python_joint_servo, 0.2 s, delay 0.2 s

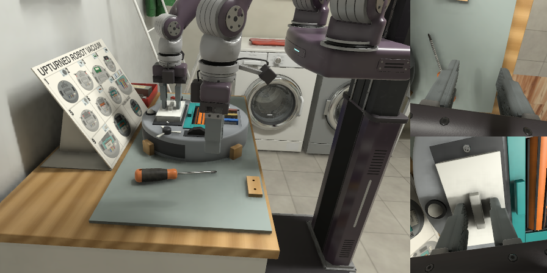R joints -33 68 10 54 0 49 -57, 513 102 113, -1 0 -100, -100 1 1, 32. L joints 37 27 36 86 1 31 -44, 381 432 172, 1 0 -100, 10 99 0, 52. Torso joints 804. Base. Camera 389 937 436, 2 -89 -46, -100 -4 3
right.servo_j([-0.569, 1.182, 0.166, 0.934, 0.000, 0.863, -0.988])
right.gripper.move(0.032)
left.servo_j([0.651, 0.474, 0.622, 1.502, 0.010, 0.537, -0.760])
left.gripper.move(0.052)
torso.move(0.804)
base.move(0.000, 0.000, 0.000)

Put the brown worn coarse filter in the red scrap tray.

right.servo_j([-0.573, 1.110, 0.187, 0.995, 0.006, 0.847, -0.935])
left.servo_j([0.651, 0.471, 0.623, 1.505, 0.010, 0.534, -0.761])
